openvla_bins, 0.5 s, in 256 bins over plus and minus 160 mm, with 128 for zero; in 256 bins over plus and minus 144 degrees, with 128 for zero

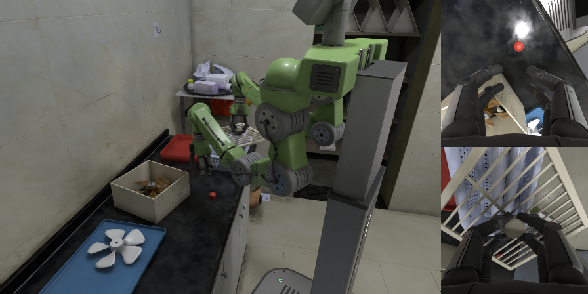R 94 -80 1533, 0 90 43, 100 4 -8, 6, tips 20 -10 145, 18 12 145, -18 8 145, -18 -10 145. L -79 100 1277, 1 90 44, 52 37 -77, 39, tips 18 27 147, 18 -28 147, -18 -27 147, -18 27 147. Base. Camera 788, 0 -90 -43

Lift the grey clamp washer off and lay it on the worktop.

128 128 128 128 128 128 0 128 128 128 128 128 128 128 128 128 128 128 128 25 130 119 128 128 128 79 128 128 128 128 128 128 128 128 128 128 128 128 128 128 128
